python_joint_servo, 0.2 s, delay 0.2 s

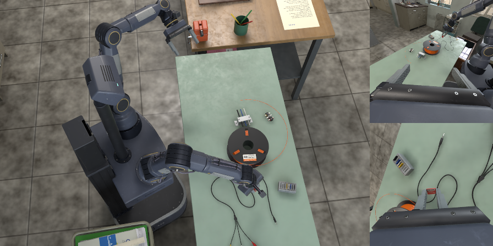R joints 12 12 -27 101 -7 38 41, 416 -491 903, 30 -11 -95, -93 -24 -26, 23. L joints 16 15 0 80 42 91 81, 470 209 1119, 10 -88 -47, -99 -14 5, 110. Torso joints 432. Base. Camera -107 -862 2687, 21 41 -89, 87 -50 -3
right.servo_j([0.216, 0.206, -0.464, 1.767, -0.115, 0.668, 0.710])
right.gripper.move(0.023)
left.servo_j([0.273, 0.267, -0.003, 1.397, 0.733, 1.581, 1.411])
left.gripper.move(0.110)
torso.move(0.432)
base.move(0.000, 0.000, 0.000)

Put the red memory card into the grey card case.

right.servo_j([0.134, 0.331, -0.494, 1.691, -0.293, 0.465, 0.733])
right.gripper.move(0.020)
base.move(0.000, 0.000, 0.001)
